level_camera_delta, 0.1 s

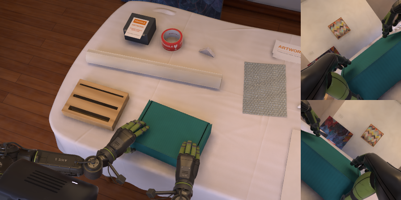R 40 1280 548, 12 77 63, 15 -64 75, 92, tips 15 -8 124, 21 98 126, 4 101 125, -12 98 122, -27 93 108. L -128 1279 629, 43 77 48, -50 64 -58, 91, tips 16 4 125, 21 -102 126, 4 -102 126, -13 -102 122, -28 -98 106. Base. Camera 1353, -6 85 53, 100 7 0

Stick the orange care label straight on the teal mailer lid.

R501475494499499500501t500501500i500503500m500500500r500503500l499508497 L494475497499500501502t499503500i500500500m500502500r500500500l500497499 B500500500
